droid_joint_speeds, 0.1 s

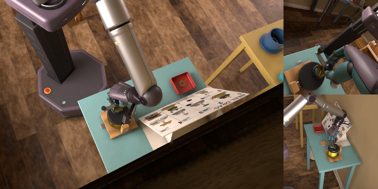R joints 8 61 -13 64 -1 90 159, 526 -173 1001, 1 -1 -100, -100 -6 -1, 17, tips 15 30 124, 24 62 125, 6 62 125, -10 43 56, -22 42 51. Torso joints 820. Base. Camera 686 -430 1891, -10 36 -93, 83 55 12

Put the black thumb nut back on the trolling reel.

[-0.19, 0.14, -0.77, -0.07, 1.02, 0.17, 0.29, 0.98, 0.000, 0.000, 0.000, 0.000, 0.000, 0.000, 0.000, 0.000, 0.000, 0.000, 0.000, 0.000, 0.000, 0.000, 0.000, 0.001, 0.000, 0.000, 0.00]
